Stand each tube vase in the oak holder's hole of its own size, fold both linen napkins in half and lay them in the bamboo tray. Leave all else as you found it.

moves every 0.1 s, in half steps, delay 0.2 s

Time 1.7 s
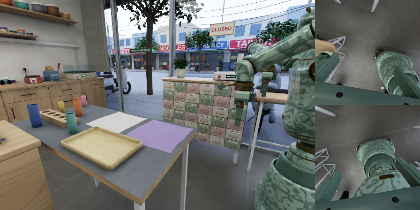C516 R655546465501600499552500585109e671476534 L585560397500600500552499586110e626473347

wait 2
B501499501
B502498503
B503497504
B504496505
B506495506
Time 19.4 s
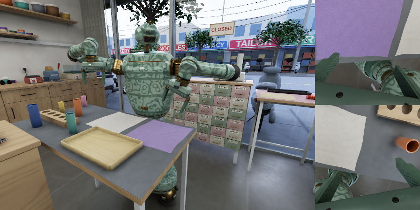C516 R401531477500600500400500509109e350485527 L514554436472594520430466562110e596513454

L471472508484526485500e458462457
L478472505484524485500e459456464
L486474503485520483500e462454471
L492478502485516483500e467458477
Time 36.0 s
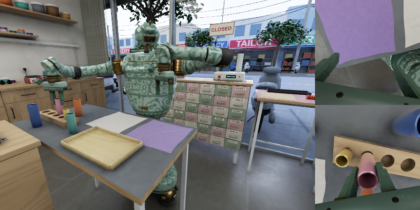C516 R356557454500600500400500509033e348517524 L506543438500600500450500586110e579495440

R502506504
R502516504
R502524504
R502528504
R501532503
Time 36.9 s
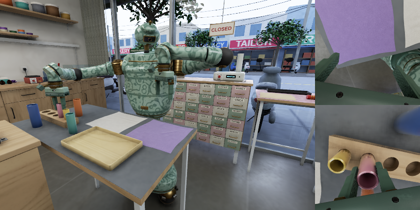C516 R356566454500600500400500509034e348521526 L506543438500600500450500587110e579495440

hold
hold
hold
hold
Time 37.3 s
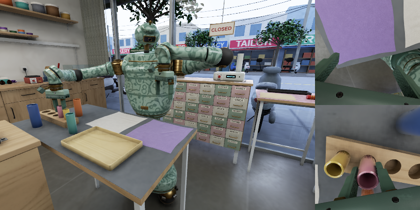C516 R356568454499600500400499509034e348522526 L506543438500600500450500587110e579495440

R502502501
hold
hold
R502502501500500500512
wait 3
R500494500
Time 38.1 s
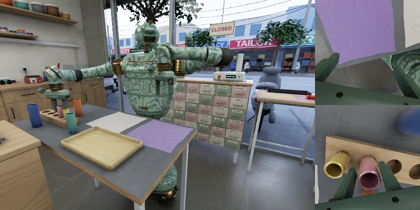C516 R356568454499600500400499509046e348522526 L506543438500600500450500586110e579495440

R500484500
R500464500
R499440502
R510430492500500500503
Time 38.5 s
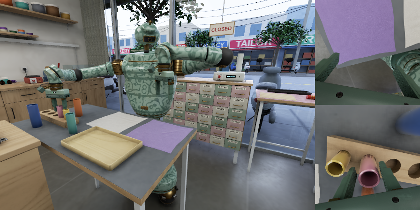C516 R356565454499600500400499509046e348520525 L506543438500600500450500586110e579495440

R529434473
R548454450500500500504
R562478435
R571494429500500500504
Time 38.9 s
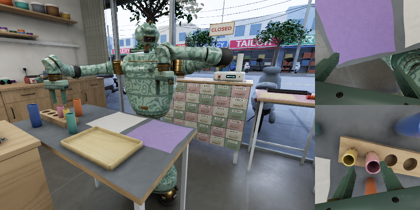C516 R361552449500600500400500509053e349514518 L506543438500600500450500586110e579495440

R571500429
R572500427498500499505e546506423
R572500427
R569500432499500502503
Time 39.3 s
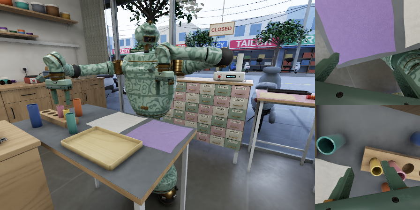C516 R376552434500600501400500509062e358514502 L506543438500600500450500587110e579495440

R563502438499500502500
R547506452
R527512472
R512514489
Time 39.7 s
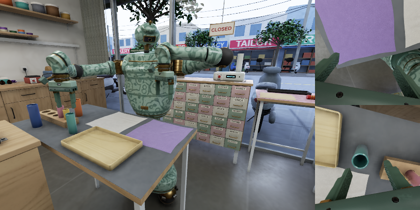C516 R390553420500600501400500510065e368513488 L506543437500600500450500587110e579495440

hold
hold
hold
hold
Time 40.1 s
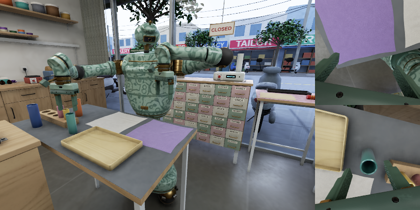C516 R390554420500600500400500509065e370514487 L506543438500600500450500587110e579495440

R498510506
R498524511
R498546511
R498560506
R499554502
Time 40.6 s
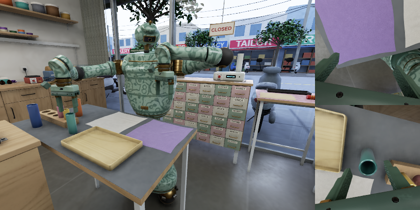C516 R390559421500600500400500509065e369518489 L506543438500600500450500586110e579495440

R500538500
R501518503
hold
hold
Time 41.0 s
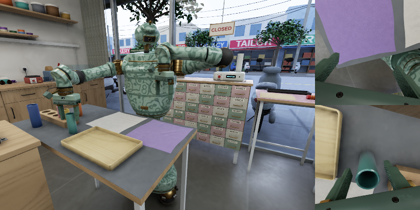C516 R390568421500600500400500510065e369523489 L506543438500600500450500586110e579495440

R500498500500500500460
R500498500500500500460
R500498500500500500460
R499500502500500500490
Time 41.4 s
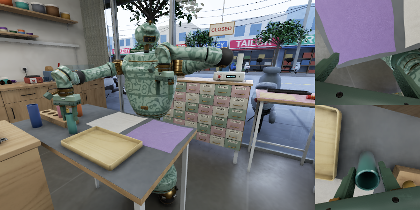C516 R390568421500600500400500510039e369523490 L506543438500600500450500586110e579495440

R499498502500500500490
R500488500499500502490
R500472500e499492497
R502446501
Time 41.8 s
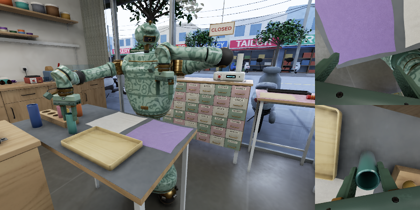C516 R390567421500600500400500510038e369522490 L506543437500600500450500586110e579495440

R502424501
R500404500
R498396503
R487402513
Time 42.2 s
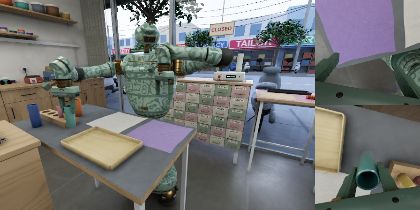C516 R390553421499600500400499509038e368514488 L506543438500600500450500587110e579495440

R472416525
R448450545
R428480561
R419498572501502498500e446510567
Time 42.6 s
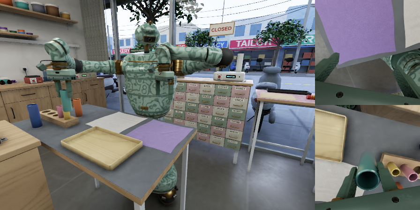C516 R382536428499600500400499509038e364503492 L506543437500600500450500587110e579495440

R419500572
R419500572
R419498572
R419500572
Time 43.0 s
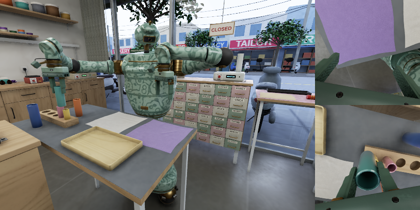C516 R367536440500600499401500510038e354505508 L506543438500600500450500587110e579495440

R420500570
R421500569503500499500
R425504566
R445526550
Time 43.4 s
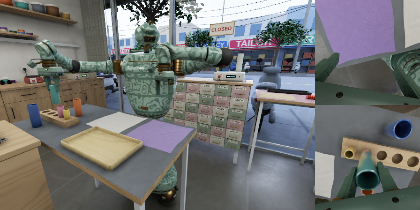C516 R351537455500600500400500510038e348506523 L506543438500600500450500586110e579495440

R468550532e493536533
R487566513e497540519
R496566502
R500552500
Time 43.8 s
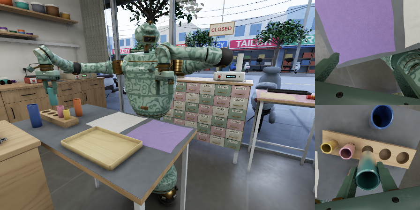C516 R342546462500600500401500510038e346511531 L506543438500600500450500586110e579495440

R502532501
R501516503
R502504501
R502498501500498500500
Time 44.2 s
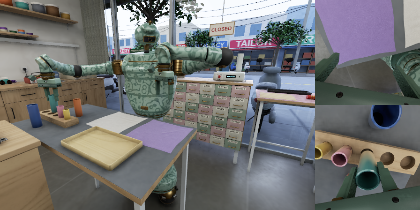C516 R342554462500600500401500510038e346515533 L506543438500600500450500586110e579495440

hold
hold
R502508501
R502518501
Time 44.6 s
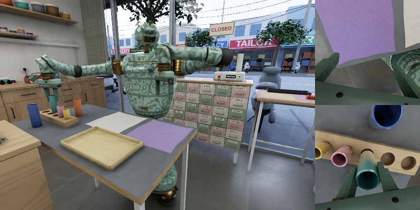C516 R342554462500600500400500509038e346515533 L506543438500600500450500587110e579495440

R502526501
R502528501
R502530501
R502530501
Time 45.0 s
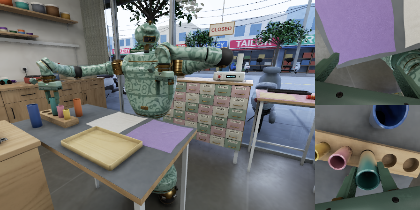C516 R343559462500600500400500509038e346517533 L506543438500600500450500587110e579495440

R502526501
R502520501
R502510501
hold
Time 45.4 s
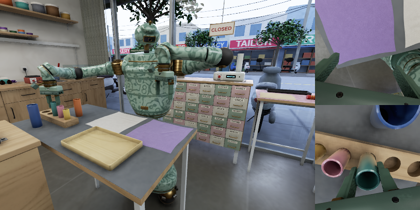C516 R343565462500600500400500509038e346519534 L506543438500600500450500587110e579495440

hold
hold
R500502500500500500511
hold
hold
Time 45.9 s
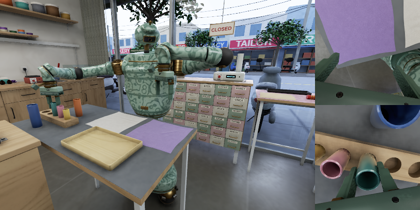C516 R343565462500600500400500509039e346519534 L506543438500600500450500586110e579495440

hold
R501492503
R501480503
R500460500
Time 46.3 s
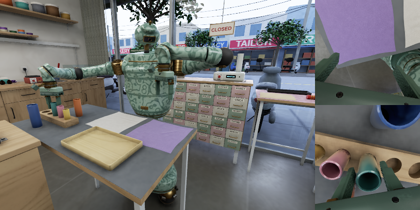C516 R343565462500600500400500510049e346519534 L506543438500600500450500586110e579495440

R500436500
R514428511500500500506
R536438532
R559460553500500500513
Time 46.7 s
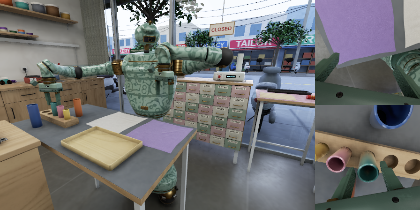C516 R343555462500600500400500509049e346515534 L506543438500600500450500586110e579495440

R574482566
R576496567501500498506
R573502565
R558508551
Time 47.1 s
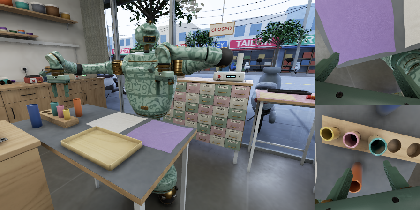C516 R355549473499600499400499509068e345511544 L506543438500600500450500587110e579495440

R536514532
R516514515
R506508506
hold
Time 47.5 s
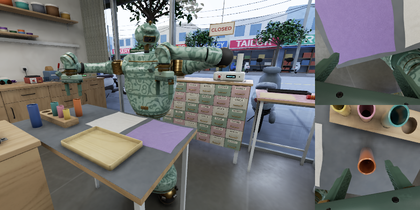C516 R365550482499600500400499509068e345510550 L506543438500600500450500586110e579495440

hold
hold
R500512500
R499528502
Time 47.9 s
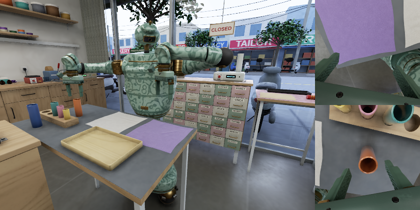C516 R366551482500600500400500509068e345510550 L506543438500600500450500587110e579495440

R500548504
R500558504
R500552504
R501538503
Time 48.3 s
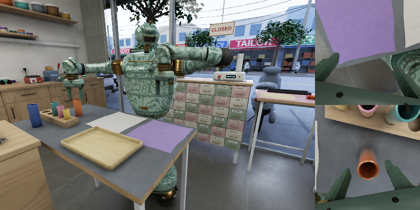C516 R365560483500600500400499509068e345512551 L506543438500600500450500587110e579495440

R501518503
hold
R500500500
R500500500500500500460
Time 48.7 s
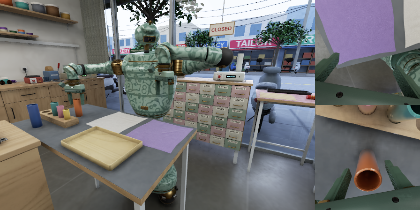C516 R365565483499600500400499509068e345513552 L506543438500600500450500586110e579495440

R500500500500500500460
R500498500500500500460
R500498500500500500490
R500496500500500500490
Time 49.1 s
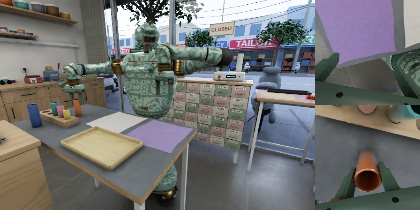C516 R365565483500600500400500509042e345513552 L506543438500600500450500586110e579495440

R502486501498500499490
R502472501
R500450500
R500426500
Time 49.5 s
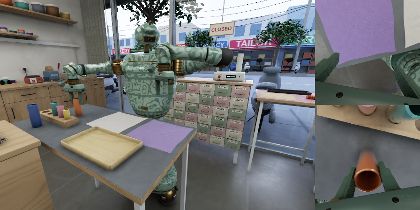C516 R365563483500600500400500509042e345512552 L506543438500600500450500587110e579495440

R500406500
R498398499
R484400495502502501500
R465408488
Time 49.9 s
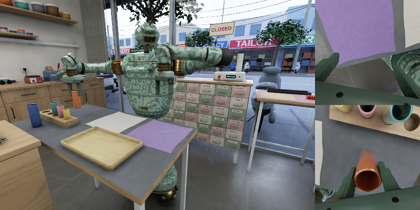C516 R365545483500600500400500509042e345509550 L506543438500600500450500586110e579495440

R438436478e499472478
R416464473e500470486
R402484471e501480484
R400496470
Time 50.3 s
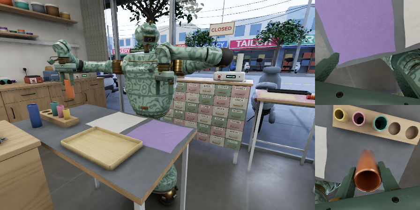C516 R354531479501600500400501510042e345503545 L506543438500600500450500587110e579495440

R403508470
R413522473
R433542479
R456560487
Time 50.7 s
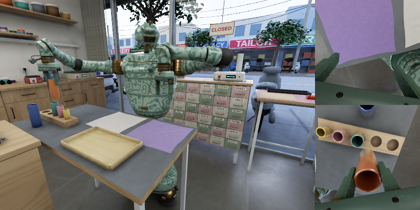C516 R334533473501600500400501510042e345503539 L506543438500600500450500587110e579495440

R477570495
R491568499
R499552502
R501534503
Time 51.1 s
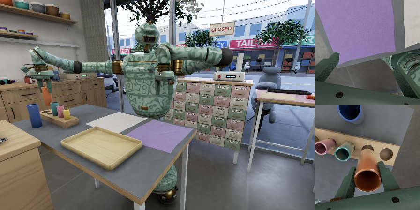C516 R328546470500600500401500510042e345509539 L506543438500600500450500587110e579495440

R502516501500498500500
hold
hold
hold
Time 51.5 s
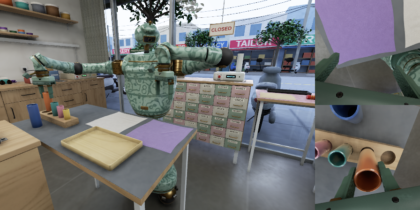C516 R328551471500600500400500509042e345511540 L506543438500600500450500586110e579495440

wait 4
R502506501
R502516504
R502524504
R501528503
R499530502
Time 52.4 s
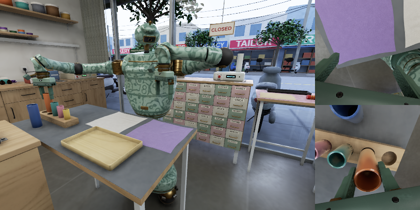C516 R328555471500600500400500509042e345511540 L506543438500600500450500587110e579495440

R499530502
R501526503
R501520503
R502510501
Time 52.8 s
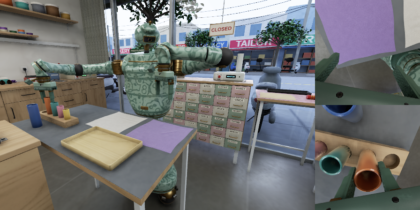C516 R328560471500600500400500509042e345513541 L506543438500600500450500587110e579495440

hold
hold
hold
R500498500500500500511
hold
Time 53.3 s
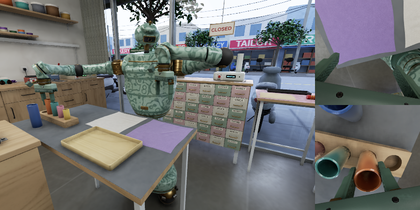C516 R328562471500600500400500510042e345514541 L506543438500600500450500586110e579495440

hold
R501500503
R501494503
R502484501
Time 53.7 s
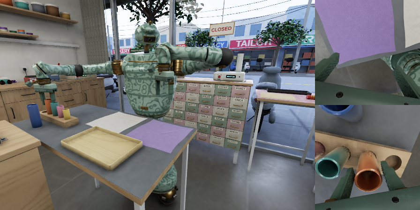C516 R328562471500600500400500510053e345514541 L506543438500600500450500586110e579495440

R500464500
R501440498
R499434478500500500506
R498448447
